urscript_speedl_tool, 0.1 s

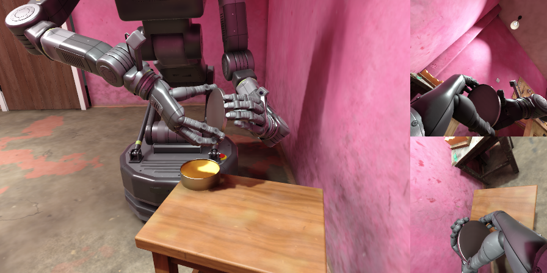R 13 180 539, 95 20 26, 5 69 -72, 96, tips 15 -13 123, 21 104 125, 4 103 125, -12 99 121, -28 99 105. L 22 179 544, -94 -16 -31, -34 58 74, 96, tips 16 15 122, 21 -101 125, 4 -103 125, -13 -97 122, -27 -96 106. Camera 774, -2 40 92, 100 5 0

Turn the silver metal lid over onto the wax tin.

speedl(in_tool([0.000, 0.000, 0.000, 0.00, 0.00, 0.00]), a=5) # right
rq_move(24) # right
set_thumb([0.000, 0.000, 0.000]) # right
set_index([0.000, 0.000, 0.000]) # right
set_middle([0.000, 0.000, 0.000]) # right
set_ring([0.000, 0.000, 0.000]) # right
set_little([0.000, 0.000, 0.000]) # right
speedl(in_tool([0.000, 0.000, 0.000, 0.00, 0.00, 0.00]), a=5) # left
rq_move(0) # left
set_thumb([-0.002, 0.007, -0.013]) # left
set_index([-0.001, -0.013, -0.001]) # left
set_middle([0.000, -0.010, 0.000]) # left
set_ring([0.000, -0.010, 0.000]) # left
set_little([0.000, -0.010, -0.010]) # left
